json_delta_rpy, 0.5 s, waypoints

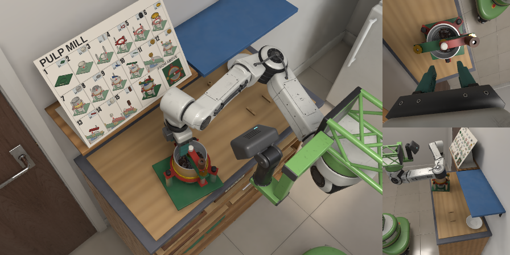R 729 242 290, 0 0 -100, -98 22 0, 52. Base. Camera 259 621 1359, 39 -36 -85, -67 -74 0

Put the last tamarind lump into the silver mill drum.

{"arm": {"position": {"x": -0.2, "y": 0.1, "z": 30.5}, "grip": 1.00}, "base": {"forward": 0.0, "left": -0.1, "turn_left": 0.0}}
